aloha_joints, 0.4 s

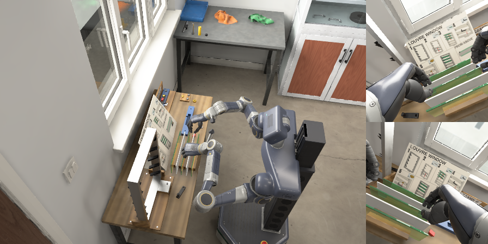R joints 63 77 -63 116 64 -77 49, 497 -199 179, 18 26 -95, 98 0 19, 8, tips 16 35 124, 21 57 125, 4 59 125, -12 60 122, -27 63 109. L joints 22 99 -77 108 55 -84 91, 490 -25 193, 18 -26 -95, -98 -1 -18, 8, tips 16 -35 124, 21 -57 125, 4 -59 125, -13 -60 122, -28 -63 109. Torso joints 358. Base. Camera 309 996 1617, 14 -65 -74, -98 -20 -1
[0.386, 1.721, -1.337, 1.886, 0.965, -1.460, 1.585, 0.09, 0.016, -0.035, 0.124, 0.021, -0.057, 0.125, 0.004, -0.059, 0.125, -0.013, -0.060, 0.122, -0.028, -0.063, 0.109, 1.106, 1.342, -1.094, 2.032, 1.113, -1.343, 0.855, 0.08, 0.016, 0.035, 0.124, 0.021, 0.057, 0.125, 0.004, 0.059, 0.125, -0.012, 0.060, 0.122, -0.027, 0.063, 0.109, 0.358, 0.000, 0.000, 0.000]

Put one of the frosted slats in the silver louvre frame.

[0.383, 1.693, -1.389, 1.869, 0.919, -1.408, 1.586, 0.10, 0.015, -0.034, 0.125, 0.021, -0.059, 0.125, 0.004, -0.060, 0.125, -0.013, -0.060, 0.122, -0.027, -0.062, 0.109, 1.108, 1.335, -1.101, 2.032, 1.105, -1.338, 0.852, 0.10, 0.015, 0.034, 0.125, 0.021, 0.059, 0.125, 0.004, 0.060, 0.125, -0.012, 0.060, 0.122, -0.027, 0.063, 0.109, 0.358, 0.000, 0.000, 0.000]
